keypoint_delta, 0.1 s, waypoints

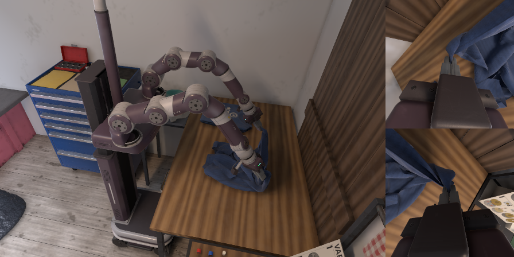R 343 871 726, 57 82 -10, 50 -44 -75, 6. L 410 872 1078, 56 82 -11, -74 44 -50, 4. Base. Camera 1865, 2 64 77, 100 -3 0

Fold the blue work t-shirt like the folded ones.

R572579479498500499494504505 L569580490505498502499502498 B500500500
